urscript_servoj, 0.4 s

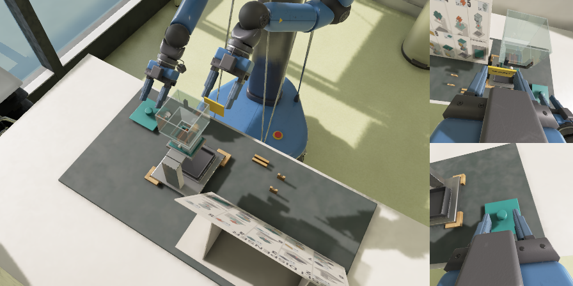R joints -1 -19 96 -14 -27 17, 471 -236 810, 77 -10 -63, -13 -99 0, 50. L joints -33 -3 120 -21 -70 24, 518 21 1016, 77 -10 -63, -13 -99 0, 59. Torso joints 747. Base. Camera 1066 262 1806, -46 -21 -86, -41 91 0
servoj([-0.0111, -0.3323, 1.6834, -0.2399, -0.4765, 0.3033]) # right
rq_move(120) # right
servoj([-0.5746, -0.0581, 2.0922, -0.3662, -1.2132, 0.4178]) # left
rq_move(95) # left
set_torso([0.747])
set_base([0.000, 0.000, 0.0000])

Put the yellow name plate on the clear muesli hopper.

servoj([-0.0125, -0.3324, 1.6838, -0.2416, -0.4771, 0.3053]) # right
servoj([-0.6377, 0.0988, 2.0686, -0.3961, -1.3563, 0.4175]) # left
rq_move(122) # left
set_base([0.000, 0.000, 0.0002])
